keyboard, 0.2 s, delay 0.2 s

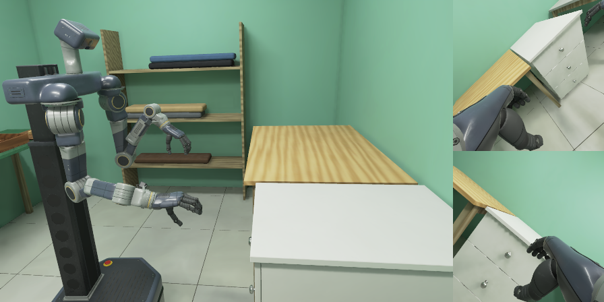R -153 540 959, 56 83 5, 83 -56 8, 73, tips 15 3 124, 21 90 125, 4 91 125, -12 91 122, -27 93 108. L -255 444 1415, 5 100 -1, -96 5 29, 73, tips 15 -3 124, 21 -90 126, 4 -91 125, -13 -91 122, -28 -91 108. Base. Camera 747, -1 30 95, 100 4 0

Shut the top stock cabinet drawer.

R> a6 r5 w1 j1
